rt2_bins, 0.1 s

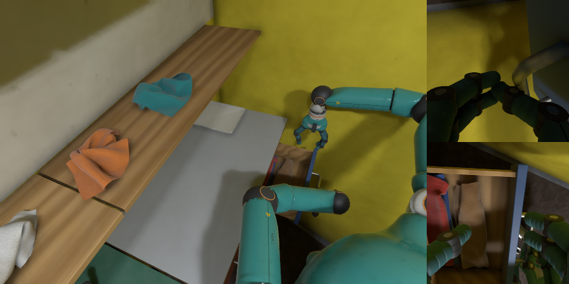R 533 -360 878, -1 1 -100, -75 -66 0, 55, tips 0 -37 145, 12 35 146, -12 35 147. L 372 -313 734, 44 -42 -79, 90 25 37, 0, tips 0 2 144, 12 -6 146, -12 -6 146. Base. Camera 62 293 1659, 64 -30 -71, -49 -87 -7

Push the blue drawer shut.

0 128 128 128 128 128 128 142 128 128 128 128 128 128 128 128 128 133 131 128 128 126 128 255 128 128 128 128 128 128 128 128 128 128 128 128
